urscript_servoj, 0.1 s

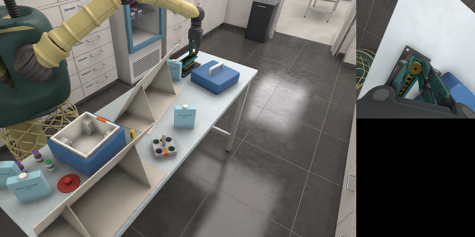R joints 125 -1 9 61 -7 -65 146, 960 -145 914, 0 0 -100, 68 -73 0, 25. Torso joints 498. Base. Camera 183 -1340 1589, 37 65 -67, 88 -47 4
servoj([2.1876, -0.0129, 0.1526, 1.0645, -0.1283, -1.1298, 2.5503])
rq_move(198)
set_torso([0.498])
set_base([0.000, 0.000, 0.0000])

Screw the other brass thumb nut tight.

servoj([2.1882, -0.0136, 0.1526, 1.0644, -0.1273, -1.1250, 2.5527])
rq_move(255)
set_base([0.000, 0.000, -0.0003])
